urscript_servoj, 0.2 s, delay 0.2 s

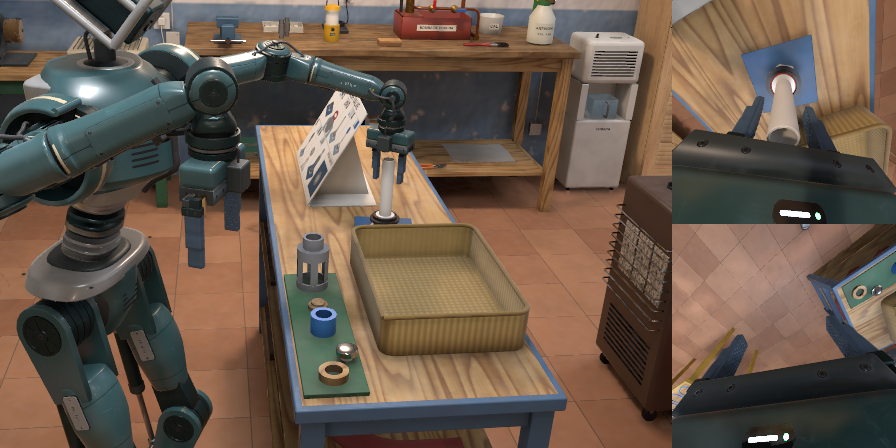R joints 124 69 -97 94 -76 114 -153, 411 -405 417, 0 0 -100, 0 100 0, 110. L joints 93 72 -107 65 -83 77 70, 453 577 158, 0 0 -100, 98 -21 0, 54. Torso joints 475. Base. Camera 814 -1334 899, -23 88 -41, 96 27 4
servoj([2.1652, 1.2044, -1.6972, 1.6344, -1.3207, 1.9828, -2.6725]) # right
rq_move(0) # right
servoj([1.6164, 1.2564, -1.8654, 1.1334, -1.4450, 1.3476, 1.2168]) # left
rq_move(130) # left
set_torso([0.475])
set_base([0.000, 0.000, 0.0000])

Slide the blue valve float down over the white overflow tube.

servoj([1.6388, 1.2615, -1.8574, 1.1418, -1.4553, 1.3769, 1.2217]) # left
rq_move(104) # left
set_base([0.000, 0.000, 0.0001])
